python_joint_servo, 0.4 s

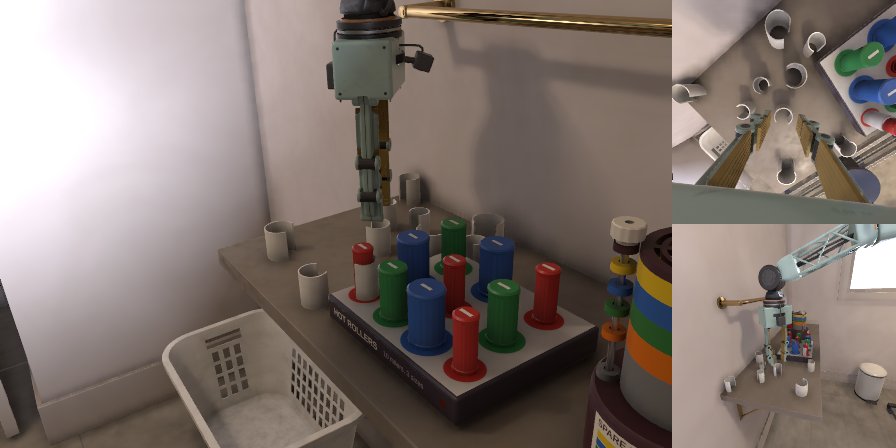R joints 1 70 42 0 69 44, 1107 -26 94, -1 0 -100, -71 -70 1, 52. Torso joints 153. Camera 635 -748 439, 44 80 -41, 86 -51 -7
arm.servo_j([0.023, 1.219, 0.729, -0.004, 1.201, 0.767])
arm.gripper.move(0.052)
torso.move(0.153)

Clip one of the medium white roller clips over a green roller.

arm.servo_j([0.024, 1.227, 0.748, 0.001, 1.166, 0.764])
